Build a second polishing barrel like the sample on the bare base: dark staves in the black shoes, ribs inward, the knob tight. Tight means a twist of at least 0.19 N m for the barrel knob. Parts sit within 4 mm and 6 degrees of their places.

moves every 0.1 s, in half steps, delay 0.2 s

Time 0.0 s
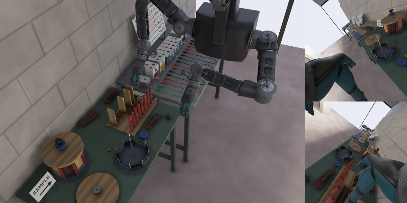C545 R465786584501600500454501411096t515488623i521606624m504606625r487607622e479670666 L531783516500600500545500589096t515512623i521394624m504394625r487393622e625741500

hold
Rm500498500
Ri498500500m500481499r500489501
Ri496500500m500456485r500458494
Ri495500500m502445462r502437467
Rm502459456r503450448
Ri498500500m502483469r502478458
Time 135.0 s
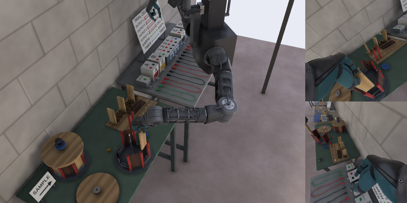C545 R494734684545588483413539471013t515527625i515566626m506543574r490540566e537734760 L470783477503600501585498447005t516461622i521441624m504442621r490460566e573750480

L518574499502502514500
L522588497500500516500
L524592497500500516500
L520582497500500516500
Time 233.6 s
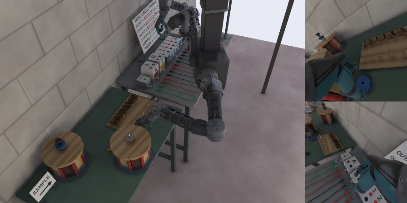C545 R506774697541588476409539486013t515527625i515566626m506543574r490540566e562773765 L465842527500600499600500505070t515496625i524410625m506410625r490459566e566789479

hold
hold
hold
L500518500500502498500
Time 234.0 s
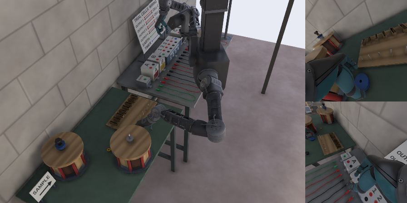C545 R506774697541588476409539486013t515527625i515566626m506543574r490540566e562773765 L465846527500600499600500506070t515496625i524410625m506410625r490459566e566790479

L500536500
L500540502
L500530500
L500518500
hold
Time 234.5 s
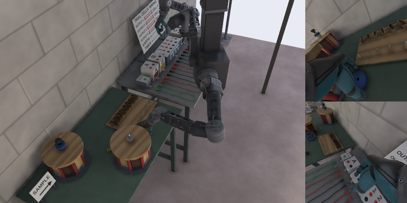C545 R506774697541588476409539486013t515527625i515566626m506543574r490540566e562773765 L465850527501600499600499505070t515496625i524410625m506410625r490459566e566791479

hold
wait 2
Lt501493500i497505500m498505500
Lt501490501i498505500m498503501
Lt500490501i501502501m498502501
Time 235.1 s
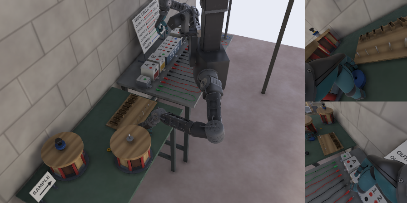C545 R506774697541588476409539486013t515527625i515566626m506543574r490540566e562773765 L465853527501600499600499505070t515496625i524411625m506411625r490459566e565792479

Lt500490500i502506500m498505499
Lt500490500m499506499
Lt501490500i501506500
Lt500490500i501506500m500505499
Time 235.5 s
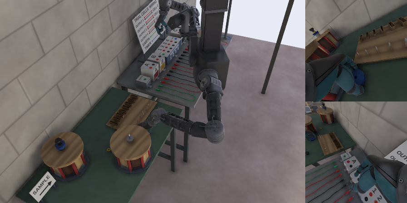C545 R506774697541588476409539486013t515527625i515566626m506543574r490540566e562773765 L465853527501600499600499505052t516484625i524417626m503416625r490459566e565792479

Lt499490499
Lt498490499
hold
hold
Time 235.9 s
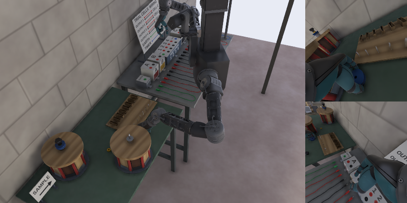C545 R506774697541588476409539486013t515527625i515566626m506543574r490540566e562773765 L465853527501600499600499505049t515482626i525419626m503417625r490459566e565792479

L500474500t500490499i499504499
L500444500
L498412498
L498394498
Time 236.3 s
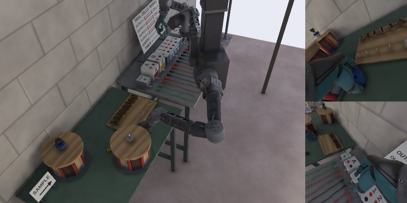C545 R506774697541588476409539486013t515527625i515566626m506543574r490540566e562773765 L465850527501600499600499505049t514482626i525419625m503417625r490459566e565792479

L498378498
L496372499
L494372499
L494372499500500500500e462506503
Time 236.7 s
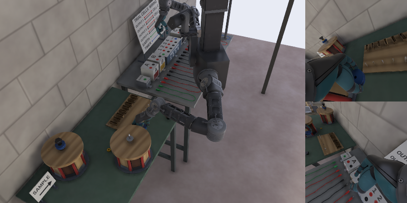C545 R506774697541588476409539486013t515527625i515566626m506543574r490540566e562773765 L465828527500600499600500505049t514482626i525418625m503417625r490459566e566788479

L491372495e447508508
L487374494e427510515
L481380493e418512518
L475390492e416502522
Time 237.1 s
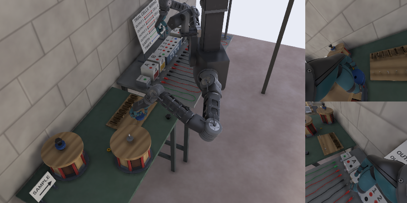C545 R506774697541588476409539486013t515527625i515566626m506543574r490540566e562773765 L463802526500600499600500505049t514482626i525418625m503417625r490459566e559788480

L465420485
L452454477
L437488457
L432504433
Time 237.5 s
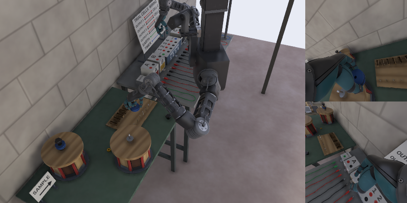C545 R505774697541588476409539486013t515527625i515566626m506543574r490540566e562773765 L457782523500600500600500505049t514482626i525418625m503417625r490459566e542789484

L444514405
L465516388
L499518381
L521520392
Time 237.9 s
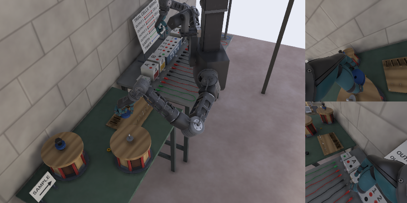C545 R505774697541588476409539486013t515527625i515566626m506543574r490540566e562773765 L445783508501600500600499505049t514482626i525418625m503417625r490459566e536789487

L527532421
L519542453
L509538480
L503526493
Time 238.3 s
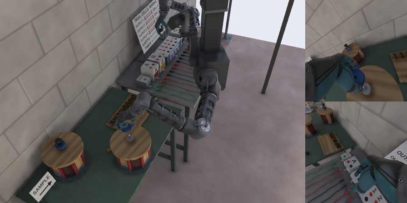C545 R506774697541588476409539486013t515527625i515566626m506543574r490540566e562773765 L449789489501600500600499505049t514482626i525418625m503417625r490459566e546789483

L500514500
L500506500
L500502500
hold
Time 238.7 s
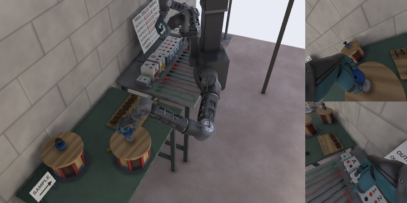C545 R506774697541588476409539486013t515527625i515566626m506543574r490540566e562773765 L449793488501600499600499505049t514482626i525418625m503417625r490459566e551790482

hold
L502502502498500498500
L504504501
L505506503497500496500
L504506501
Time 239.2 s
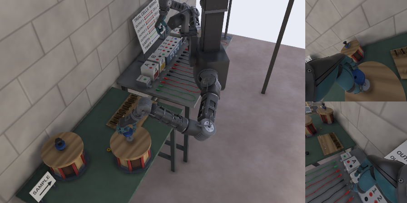C545 R506774697541588476409539486013t515527625i515566626m506543574r490540566e562773765 L450794488501600498600499505049t514482626i525418625m503417625r490459566e551790482

L502506502
L502508500
L500510500
L500512500
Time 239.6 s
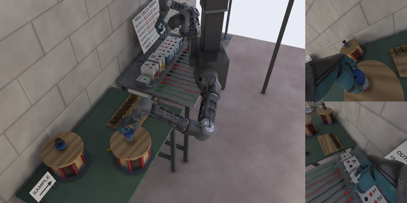C545 R506774697541588476409539486013t515527625i515566626m506543574r490540566e562773765 L451795488503600498600497505049t514482626i525418625m503417625r490459566e551790481

L500514500
L500514500
L500508500
hold
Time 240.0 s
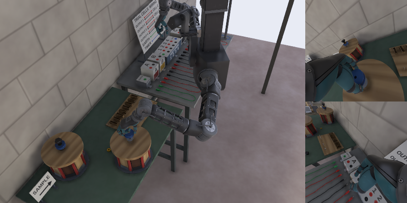C545 R506774697541588476409539486013t515527625i515566626m506543574r490540566e562773765 L451798488503600498600497505049t514482626i525418625m503417625r490459566e553790481

L500500500
hold
L500502500
L500508500
L500516500500500498500
L500526500
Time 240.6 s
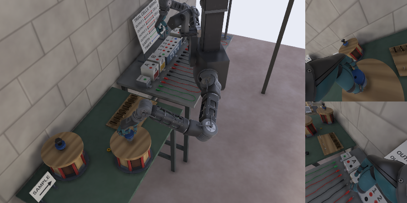C545 R506774697541588476409539486013t515527625i515566626m506543574r490540566e562773765 L451799488503600498600497505049t514482626i525418625m503417625r490459566e553790481

L500534502
L500532500
L500524500
L500514500
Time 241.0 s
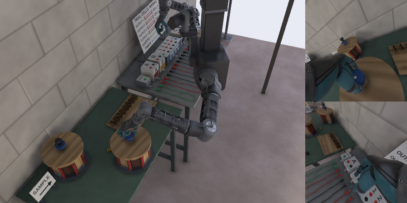C545 R506774697541588476409539486013t515527625i515566626m506543574r490540566e562773765 L451803488504600498600497505049t514482626i525418625m503417625r490459566e555791481

hold
hold
Lt500493500i500503500m500504500
Lt500498500i500501500m500501500
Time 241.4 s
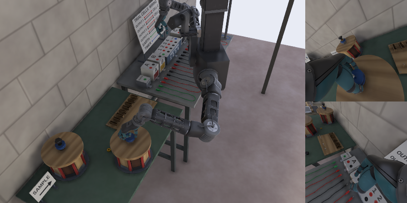C545 R506774697541588476409539486013t515527625i515566626m506543574r490540566e562773765 L451807488503600498600497505050t514482626i525418625m503417625r490459566e556791480

Lt500501500i500499500m500499500
L500498500t500503500i500497500m500497500
L500480500t500505499i500495500m500495500e496494501
L500458500t501517498i499487500m501487500
L500434498t501513498i499492500m502491500
L500422498t501507499i499499500m503498500
L500424500m502505500
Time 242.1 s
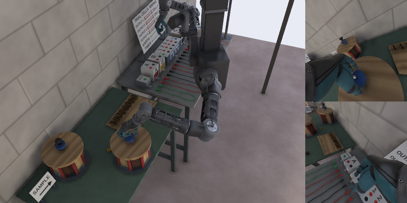C545 R506774697541588476409539486013t515527625i515566626m506543574r490540566e563772765 L451804488503600498600497505058t514487626i525414625m503413625r490459566e555790481

L500440502
L500466502t500499500m501503500
hold
hold
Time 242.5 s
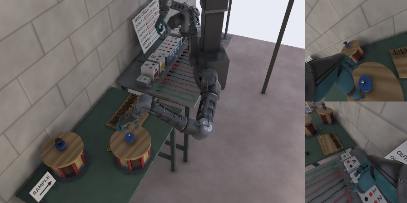C545 R506774697541588476409539486013t515527625i515566626m506543574r490540566e563772765 L451789488503600498600497505072t515497624i524410625m505409625r490459566e548789482

hold
hold
hold
L498500500
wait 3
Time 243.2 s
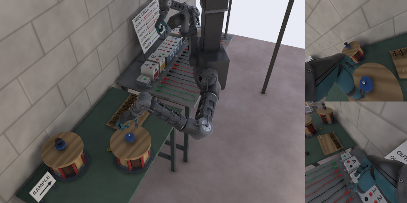C545 R506774697541588476409539486013t515527625i515566626m506543574r490540566e563772765 L451787488504600498600497505071t515496624i524410625m506411625r490459566e547789483

B497502500
B489507500
B476515500
L506502497 B464523500
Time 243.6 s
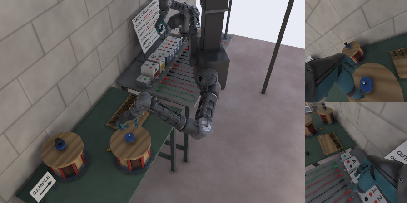C545 R506774697541588476409539486013t515527625i515566626m506543574r490540566e563772764 L451787488503600498600497505071t515496624i524410625m506411625r490459566e547789483

B454529499
B448533499
B445534500
B447533500
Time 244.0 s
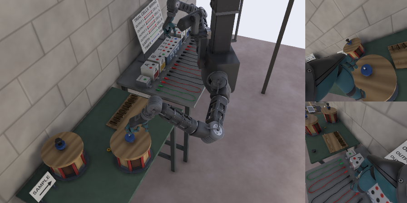C545 R522774688541588476409539486013t515527625i515566626m506543574r490540566e577772758 L467787480504600498600497505071t515496624i524410625m506411625r490459566e560789476

B452530500
B461526500
B472518500
B484510500
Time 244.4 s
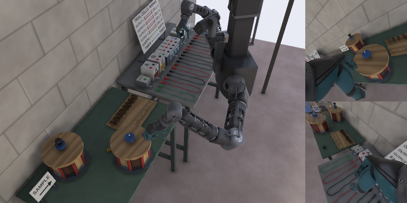C545 R545774677541588476409539486013t515527625i515566626m506543574r490540566e600772746 L489787468504600498600497505071t515496624i524410625m506411625r490459566e583789464

B495503502
B501500508
B502499517
B500499528
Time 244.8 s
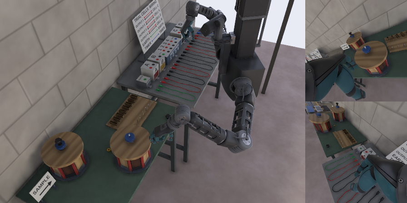C545 R551774673541588476409539486013t515527625i515566626m506543574r490540566e608772741 L496787465504600498600497505071t515496624i524410625m506411625r490459566e592789459

B499500538
B499501546
B500501554
B500500562
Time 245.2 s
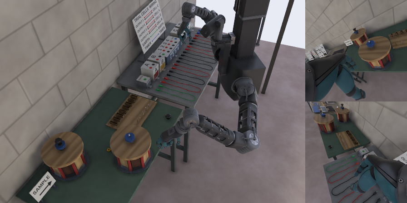C545 R544774668543588480411539478013t515527625i515566626m506543574r490540566e597772741 L508788455504600498599497514071t515496624i524410625m506411625r490459566e601789458

B500500569
B500500574
B500500579
B500500583
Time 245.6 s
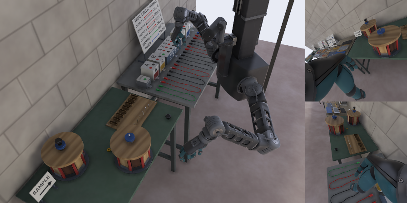C545 R534774655546588487415539464013t515527625i515566626m506543574r490540566e574772735 L531787439504600499596497529071t515496624i524410625m506411625r490459566e625789457

B500500585
B500500587
B500500587
B500500586
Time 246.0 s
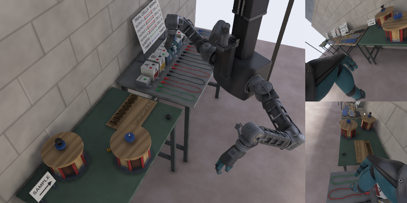C545 R524774634548588498426539446013t515527625i515566626m506543574r490540566e544772720 L570787423504600500586497550071t515496624i524410625m506411625r490459566e658789462

B500500584
B500500581
B500500577
B500500572
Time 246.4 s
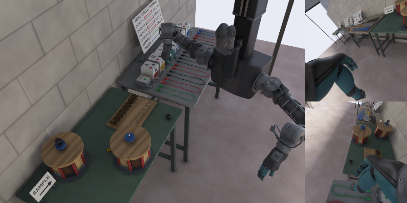C545 R519774607547588511443539428013t515527625i515566626m506543574r490540566e517772698 L620787416504600501570497572071t515496624i524410625m506411625r490459566e691789475

B500500566
B500500559
B500500551
B500500542
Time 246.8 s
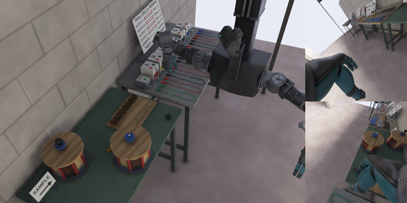C545 R519774588544588519457539419013t515527625i515566626m506543574r490540566e499772675 L653787419504600501556497583071t515496624i524410625m506411625r490459566e715789493

B500500533
B500500524
B500500514
B500498505
